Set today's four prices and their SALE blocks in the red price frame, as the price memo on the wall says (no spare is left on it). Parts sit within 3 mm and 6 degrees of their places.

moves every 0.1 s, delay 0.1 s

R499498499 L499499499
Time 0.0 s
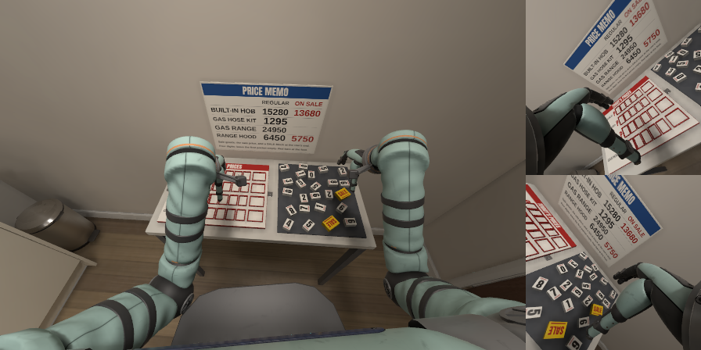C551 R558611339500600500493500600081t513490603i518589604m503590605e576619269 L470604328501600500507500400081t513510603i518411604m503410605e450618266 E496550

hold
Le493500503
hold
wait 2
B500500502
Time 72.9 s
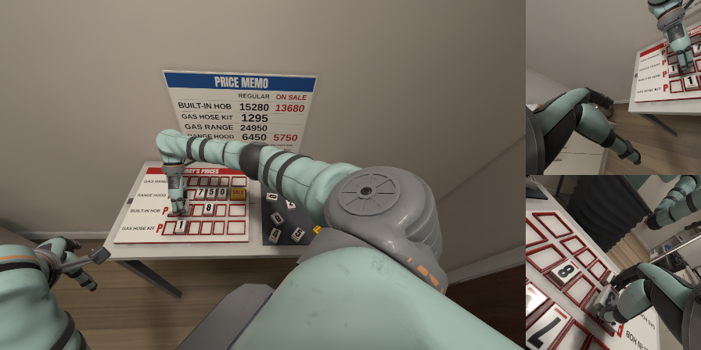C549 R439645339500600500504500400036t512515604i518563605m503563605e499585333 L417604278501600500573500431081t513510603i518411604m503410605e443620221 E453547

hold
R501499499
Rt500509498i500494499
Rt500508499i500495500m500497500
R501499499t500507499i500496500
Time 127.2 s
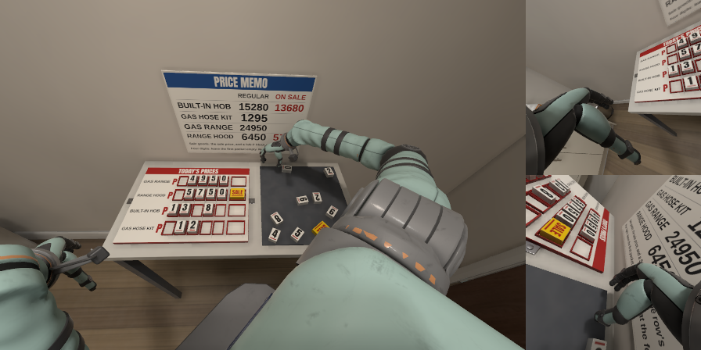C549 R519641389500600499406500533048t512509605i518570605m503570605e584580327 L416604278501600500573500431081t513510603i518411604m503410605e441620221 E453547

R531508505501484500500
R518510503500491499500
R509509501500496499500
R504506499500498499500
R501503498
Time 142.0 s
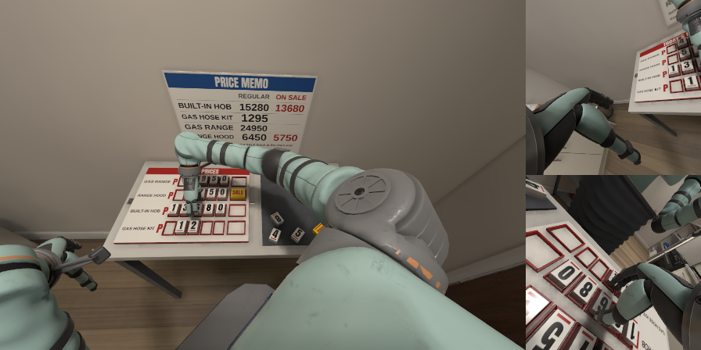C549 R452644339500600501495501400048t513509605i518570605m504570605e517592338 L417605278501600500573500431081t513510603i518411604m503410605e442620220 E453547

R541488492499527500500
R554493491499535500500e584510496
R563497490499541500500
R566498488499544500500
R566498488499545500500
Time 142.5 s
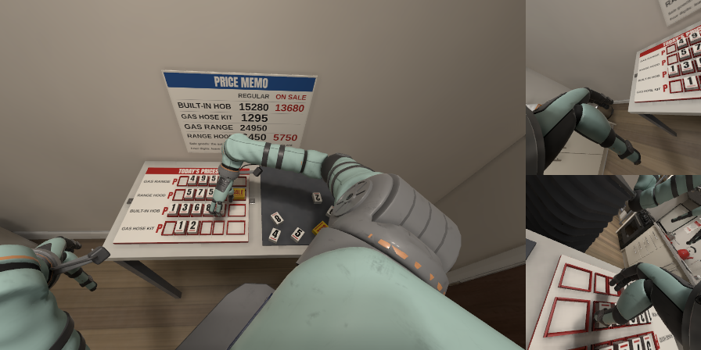C549 R481641334500600501434500425048t513509605i518570605m504570605e563593333 L417604278501600500573500431081t513510603i518411604m503410605e442620221 E453547

R566499488499544500500e586481453
R565500488499544500500e577479442
R565500489500544500500e568478432
R566499489500544499500e556481421
R566499490500544499500e543485411
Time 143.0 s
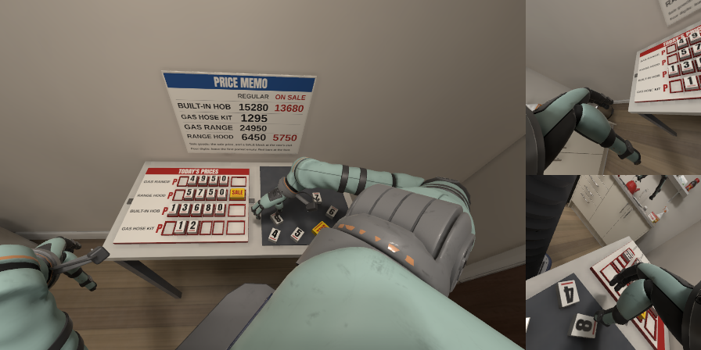C549 R516641328499600499400499499048t513509605i518570605m504570605e603582300 L416604278501600500573499431081t513510603i518411604m503410605e441620221 E453547

R567500490500545499500e528488403
R566501490501544499500e512491401
R562502490501540499500e498493410
R550506492500533499500
R536509495500524498500
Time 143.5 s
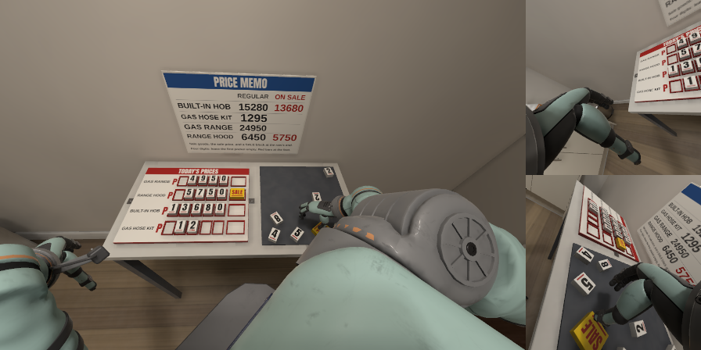C549 R548642324499600500426499568048t513509605i518570605m504570605e608578254 L416604279501600500573500431081t513510603i518411604m503410605e441620221 E453547

R522511497500515498500
R511511499500507499500
R504508499500503499500
R501503499
R500500499
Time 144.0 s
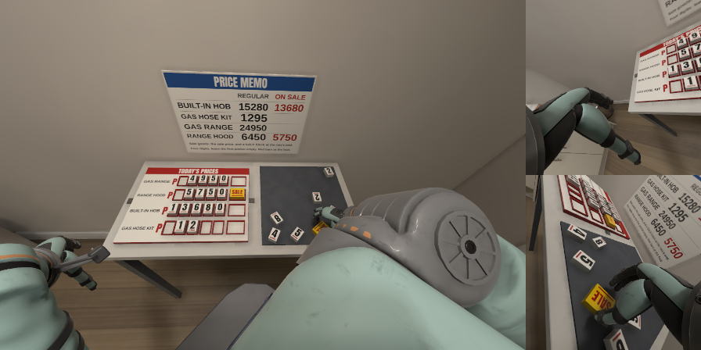C549 R555647323500600500437500578048t513509605i518570605m504570605e605580246 L416604279501600500573500431081t513510603i518411604m503410605e441620221 E453547

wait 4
R499499500
hold
hold
hold
R499503500
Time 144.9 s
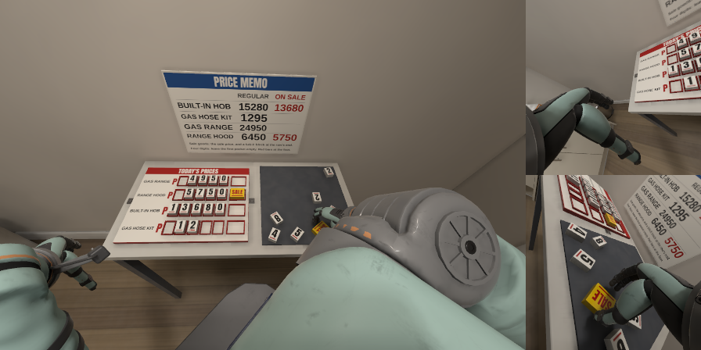C549 R555647323500600500437501578048t513509605i518570605m504570605e605581246 L416604279501600500573500431081t513510603i518411604m503410605e441620221 E453547

R498507500
R498509500
R499509500t500502500i500498500m500498500
R500506500t500505500i500497500
R500503499t500502500i500498500
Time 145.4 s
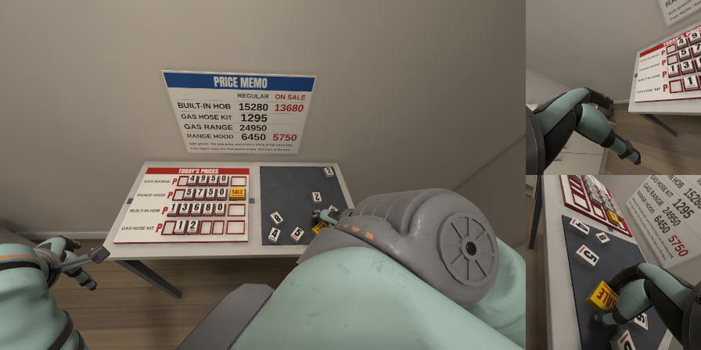C549 R554652323500600500437501578047t513509605i518569605m504569605e604584247 L416604279501600500573500431081t513510603i518411604m503410605e441620221 E453547

R500501499t500505500i500495500m500495500
Rt500504500i500495500
Rt500501500i500499500m500499500
Rt500511498i500493499m500497499
Rt501520496i499488498m500495499
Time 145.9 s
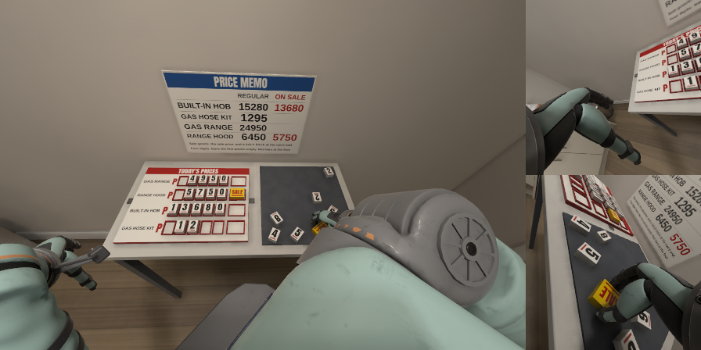C549 R554653323500600500437501578039t513513605i518565605m504565605e604584247 L416604279501600500573500431081t513510603i518411604m503410605e441620221 E453547

R499497499t502523494i499485496m500493498
R499490499t502519495i499487497
R499482500501499500500t501517496m500493498
R495478501501495501500t501515497i500489498m500494499
R490477502500490500500t501513498i500490499e512485516
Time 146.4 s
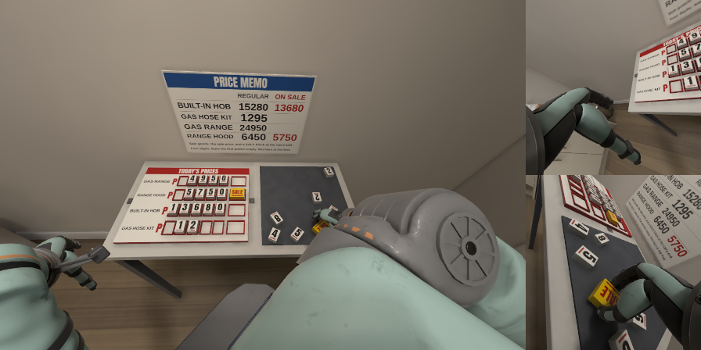C549 R554648323500600500436500577035t513516604i517563605m503564605e606580248 L416604279501600500573500431081t513510603i518411604m503410605e441620221 E453547

R481481504500482500500t501511498i500492499m500495500 Le501500500
R472487506500473500500t500510499i500493499m500496500
R463492508500465500500t500508499i500494499m500497500
R457495510500459500500t500507499i500495499m500498499e504489582
R456497511499456500500t500506499i500496499e491496585
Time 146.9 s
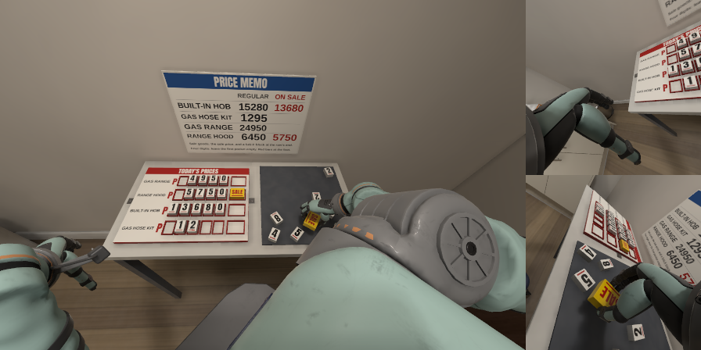C549 R540641327500600500407500537036t513515605i518563605m503564605e612573279 L416604279500600500573500431081t513510603i518411604m503410605e441620221 E453547

R455498510499456501500t500505499i500497499e479501582
R454498510500456501500e470504577
R455498510500456500500t501509499i500495500e461510570
R456497510500456500500t501512498i500493499m500496499e452517562
R455497510500455501500t501514498i500492499e445522554
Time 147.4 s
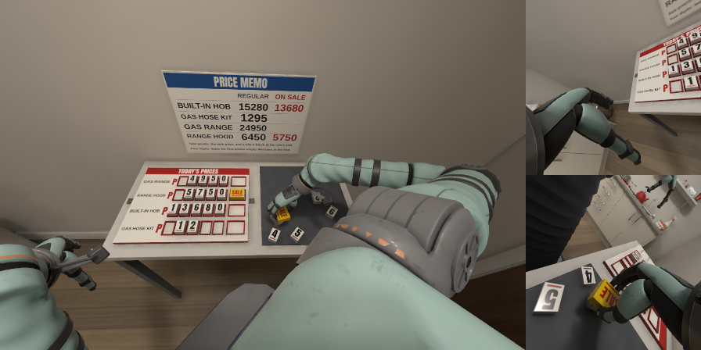C549 R515641332501600500410501456036t513515604i518563605m503564605e594577319 L416604278500600500573500431081t513510603i518411604m503410605e441620221 E453547

R455498510500456501500t501513498e439523547
R456498510500456501500t501512498e433521541
R457498510500458500500t501511498i500493499e431517533
R459498509501461500500t501510498i500494499
R467501507501468501500t500509499m500497500
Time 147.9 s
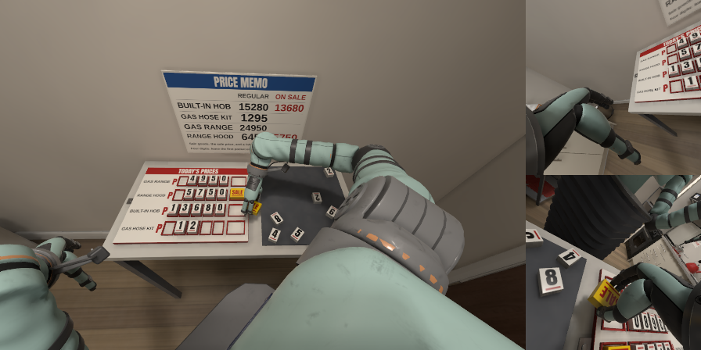C549 R492642338500600499471499404036t513515604i518563605m503564605e559587339 L416605278501600500573500431081t513510603i518411604m503410605e441620220 E453547

R476504504501477501500
R486505502501486500500
R494505501501493500500t501509499i499495499
R498504500t501508499
R500502499t501507499i499496499
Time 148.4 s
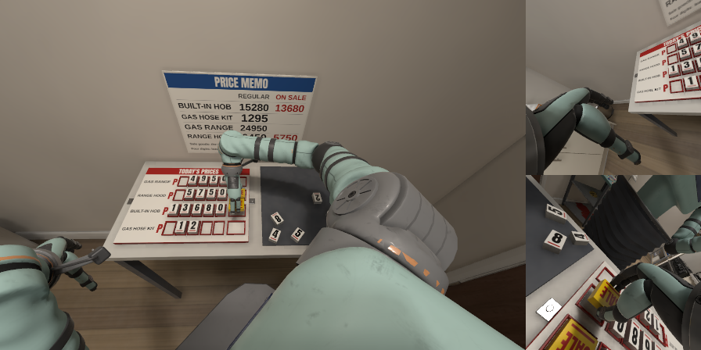C549 R483645341500600499504499400036t513515605i518563605m503564605e546589341 L417605278501600500573500431081t513510603i518411604m503410605e442620220 E453547

Rm500498499
Ri500496500
hold
Rt500508499i500494500m500497500
Rt500509499i500494499
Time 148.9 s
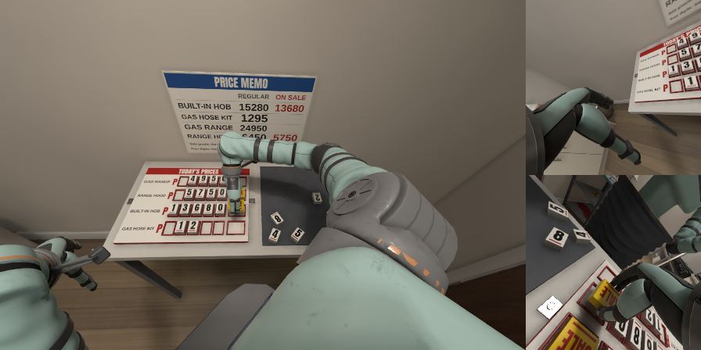C549 R483646341500600499503499400036t513515605i517564605m503564605e546590341 L416605278501600500573500431081t513510603i518411604m503410605e442620220 E453547

hold
Rt500507499i500495499
R501498498t500506499i500496499
Rm501498499
Rt500505499i500497499
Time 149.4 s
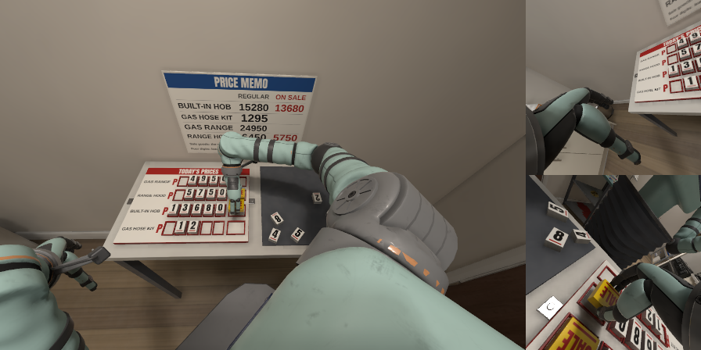C549 R483646340500600499503499400036t513514605i518563605m503564606e546590341 L416605278501600500573500431081t513510603i518411604m503410605e442620220 E453547

Rt500507499
Rt500509499i500495500
R500501498t501512498i500493499m500496499
R500505498t501513498i500492499
R500509499501500500500t501512498
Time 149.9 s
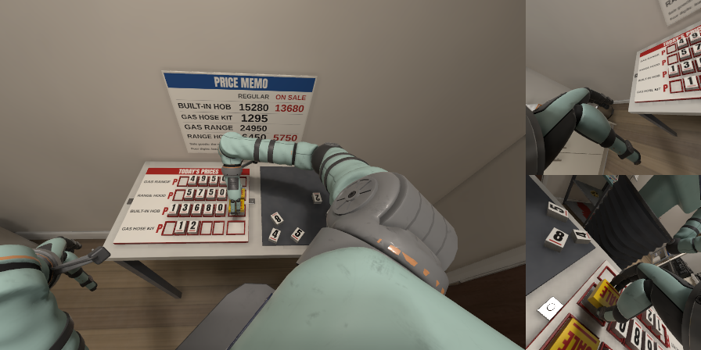C549 R483647340500600499503499400036t513515604i518563605m504564605e546591340 L416605278501600500573500431081t513510603i518411604m503410605e442620220 E453547

R501510499t501511498
R501508498t501510498i500493499
R500505499i500494499
R500502499t500505500i500497500m500498500
Rt500500501i499500500m500501500
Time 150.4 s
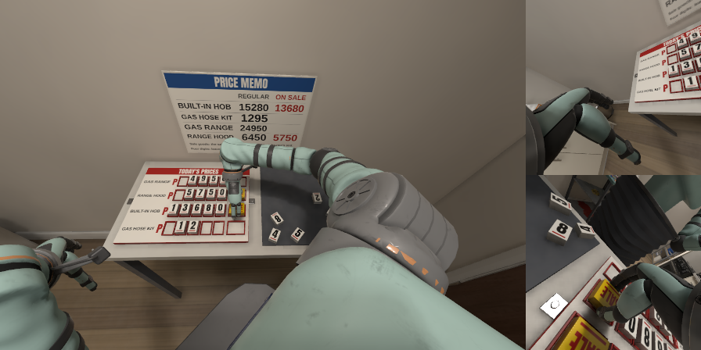C549 R483652340500600500503500400036t513515604i518563605m504564605e545593339 L416605278501600500573500431081t513510603i518411604m503410605e442620220 E453547

Rt500499500i500501500
Rt500499500i500502500m500503500
Rt500499499i500503500m500503500
Rt500498500i500503500m500504501
Rt500496500i500504500m500507501
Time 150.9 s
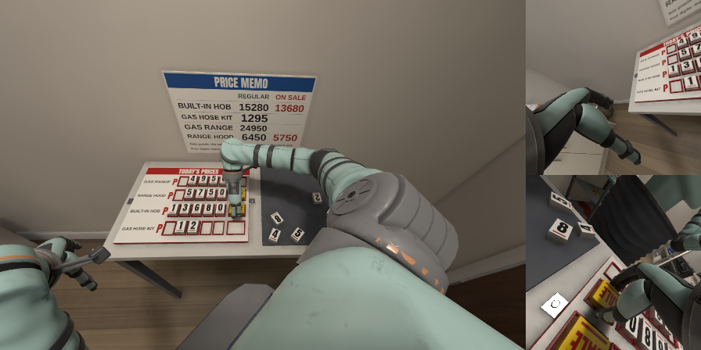C549 R483652340500600500503500400040t513513605i518566605m504565604e545593339 L416605278501600500573500431081t513510603i518411604m503410605e442620220 E453547

Rm500507501
hold
Rt500499500i500501500m500501500
Rm500499500
Rm500498500
R500494499
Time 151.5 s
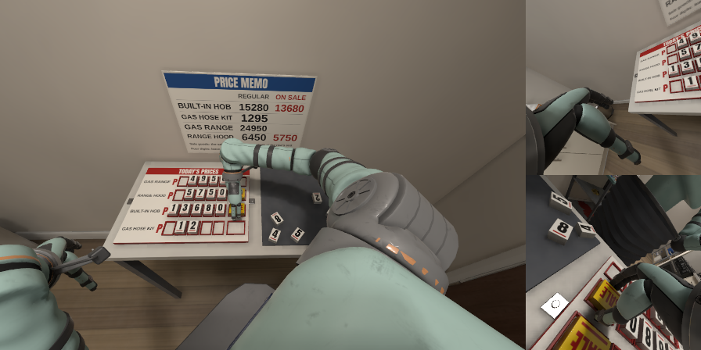C549 R483652340500600500503500400048t513509605i518569605m504571605e545593339 L416605278501600500573500431081t513510603i518411604m503410605e442620220 E453547

R500487499
R503482497500501500500
R508480495500503500500
R518481491500507500500
R528486487500511500500
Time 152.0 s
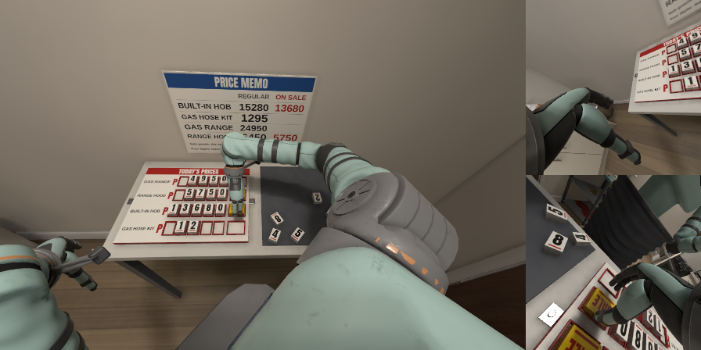C549 R487644339500600501498501400048t513509605i518569605m504570605e553588340 L417605278501600500573500431081t513510603i518411604m503410605e442620220 E453547

R539491482499515500500
R548495478499519500500e560488479
R553497476499521500500e564483472
R554498475499522500500e561475468
R552499475500522499500e556471464
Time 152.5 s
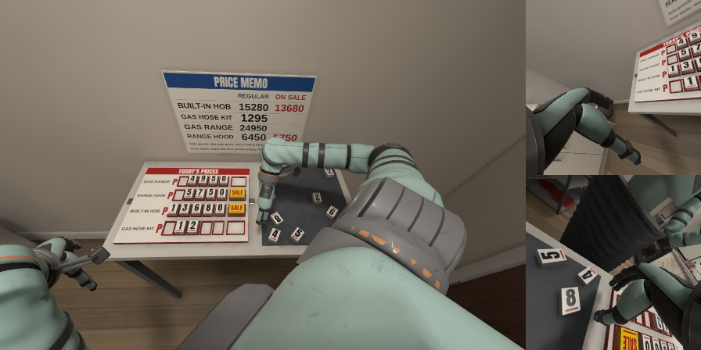C549 R512641327499600500463500407048t513509605i518569605m504570605e584578328 L416604278501600500573500431081t513510603i518411604m503410605e441620221 E453547

R551501476500521499500e550471459
R544504479499517500500
R534507484499513500500
R523510489499509499500
R513511493500505499500
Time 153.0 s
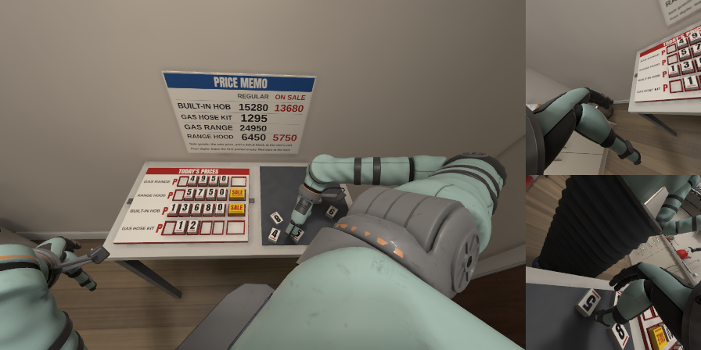C549 R533644319499600500437500422048t513509605i518569605m504570605e603569310 L416604279501600500573500431081t513510603i518411604m503410605e441620221 E453547

R505509497
R501505498
R500502499
hold
hold
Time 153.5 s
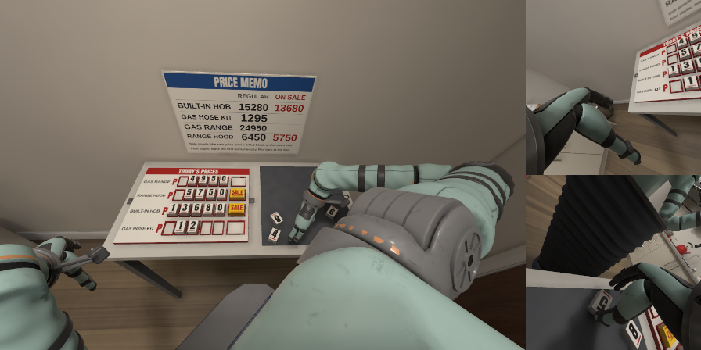C549 R535647318500600500436500423048t513509605i518569605m504570605e604570308 L416605278501600500573500431081t513510603i518411604m503410605e441620221 E453547

hold
R499503500
R499507500
R499509500
R499509500t500502500i500499500m500498500
R500506499t500504500i500497500
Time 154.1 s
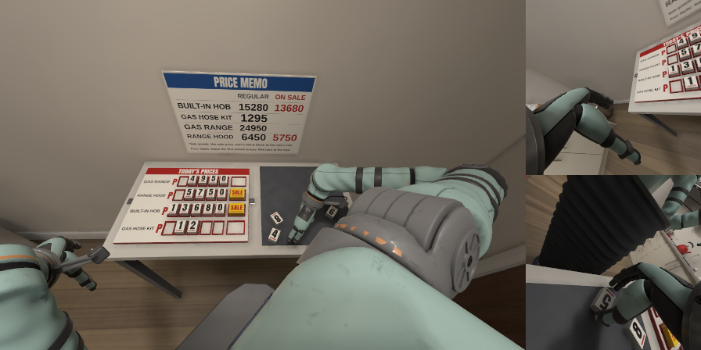C549 R534651318500600500436500423048t513509605i518569605m504570605e603574308 L416605278501600500573500431081t513510603i518411604m503410605e441620221 E453547

R500503499500500500500t500502500i500498500m500498500
R500501499t500505500i500495500m500495500
Ri500495500m500495500
Rt500504500i500496500
Rt500509499i500495499m500497499
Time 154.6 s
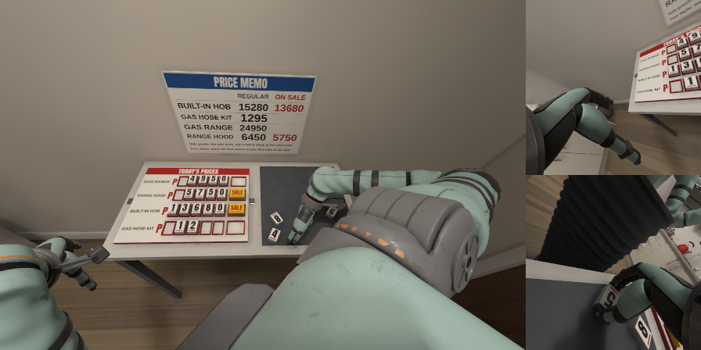C549 R534653318500600500436500423038t513513605i518564605m504564606e602575308 L416605278501600500573500431081t513510603i518411604m503410605e441620221 E453547

Rt501519496i499489498m500495498
R500497499t502523494i499486497m500493498
R500490498t502519496i499489498m500494499
R499483498t501516497m500493499
R494478499500498500500t501513498i500490499m500494499
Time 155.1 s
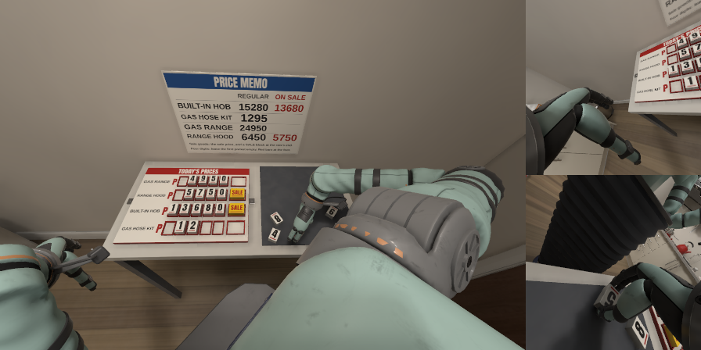C549 R534649318500600500436500423035t513516604i517563605m504564605e603572308 L416605278501600500573500431081t513510603i518411604m503410605e441620221 E453547

R487477500500496500500t501510498i500492499m500496499
R477481502500493500500t500508499i500494499m500497499
R466487502500489500500t500506499i500496499m500498499
R456492503500486500500t500505499i500497499
R448495503500484500500t500504500m500498500
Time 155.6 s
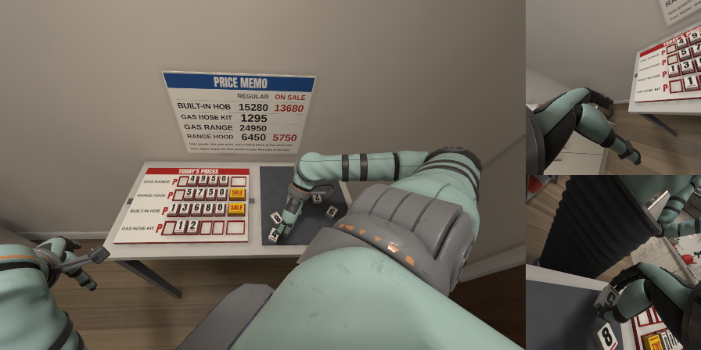C549 R519641320500600500450500414036t513514605i518563605m504564605e593573322 L416604278501600500573500431081t513510603i518411604m503410605e441620221 E453547

R444497503500483500500t500506499e448535533
R444497504500482501500t500510499i500494500m500497500e442534528
R444497504500482501500t501511498i500494499
R444497503500483501500m500496499
R446498503501483501500t501509499i500494499
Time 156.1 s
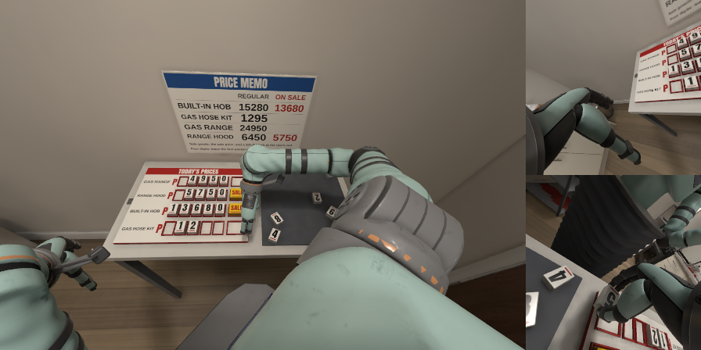C549 R489641322501600499481499402036t513515604i518563605m503564606e561589337 L416605278501600500573500431081t513510603i518411604m503410605e441620220 E453547

R450499503501484501500t500507499i500495499m500497499
R460502502501488501500
R471505501501492501500
R484506499500495501500
R493506499
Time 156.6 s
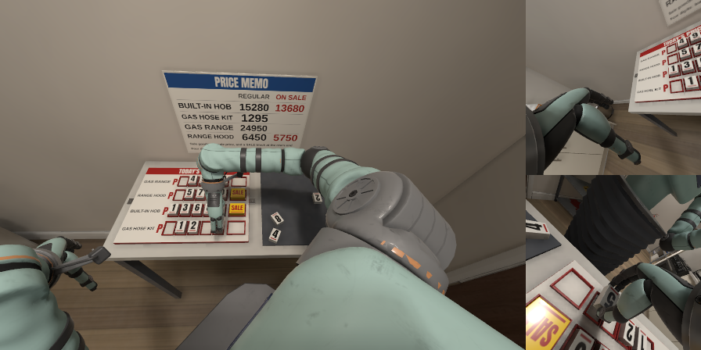C549 R470644323500600499502499400036t512514604i518563605m503563605e538593340 L417605278501600500573500431081t513510603i518411604m503410605e442620220 E453547

R497504499501499500500
R499502499t501509499
hold
hold
hold
R501503499500501500500
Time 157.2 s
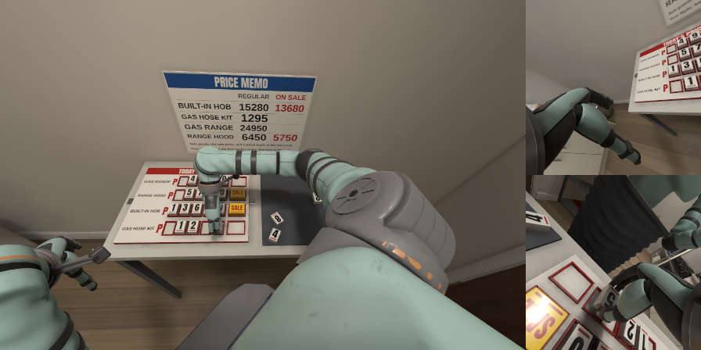C549 R469646323500600500503500400036t513515605i518563605m503563605e536594339 L417605278501600500573500431081t513510603i518411604m503410605e442620220 E453547

R502508499
R502510498
R501509498
R500507499
R500504499t500506500i500496500
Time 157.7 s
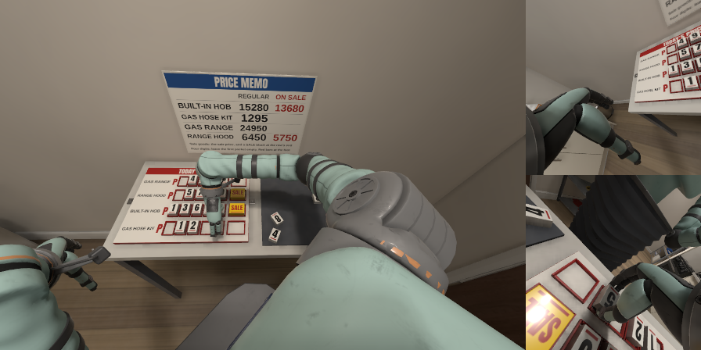C549 R469651323500600500503500400036t513515605i518563605m503564605e536596337 L417605278501600500573500431081t513510603i518411604m503410605e442620220 E453547

Rt500502500i500499500m500499500
Rt500499500i500501500m500501500
Ri500502500m500502501
Rt500499500i500502500m500503501
Rt500498500i500503500m500504501
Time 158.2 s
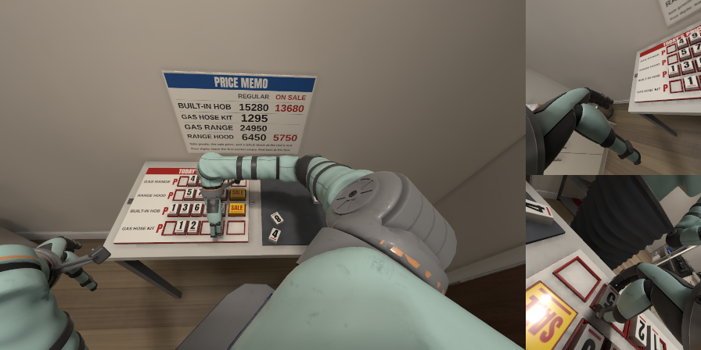C549 R469652323500600500502500400039t512513605i518564605m503564605e536596337 L417605278501600500573500431081t513510603i518411604m503410605e441620221 E453547

Rt500496500i500504500m500507501
Ri500504500m500508501
Rm500508501
Rm500504500
Rm500500499
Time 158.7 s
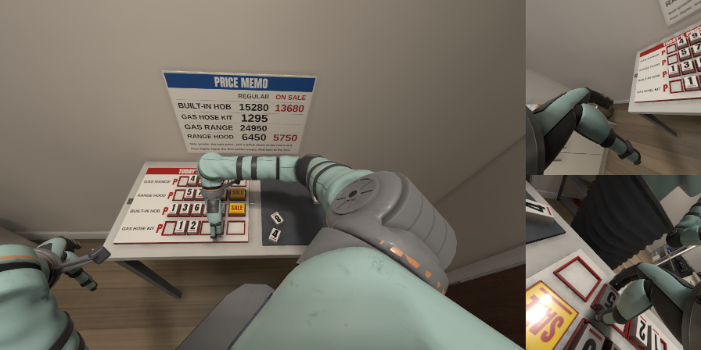C549 R469652323500600500502500400048t512509605i518569605m503571606e536597337 L417605278501600500573500431081t513510603i518411604m503410605e442620220 E453547

Rm500498500
R500496499
R500490499m500499500
R501484499500501500500
R506481499500502500500
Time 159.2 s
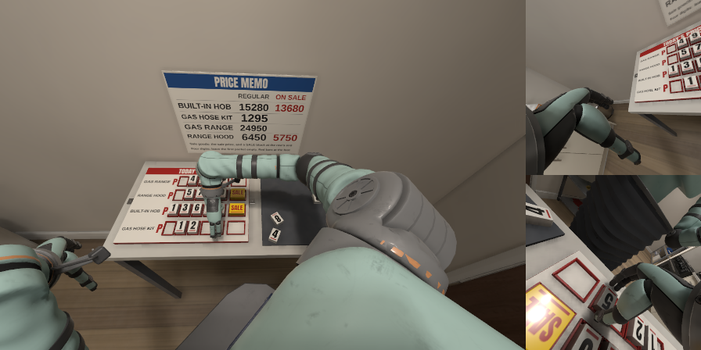C549 R470648323500600500502500400048t512509605i518569605m503570605e537595338 L417605278501600500573500431081t513510603i518411604m503410605e442620220 E453547

R514480501500503500500
R526483504500505500500e530492503
R538488506500507500500
R550493507500510500500
R557496508499512500500
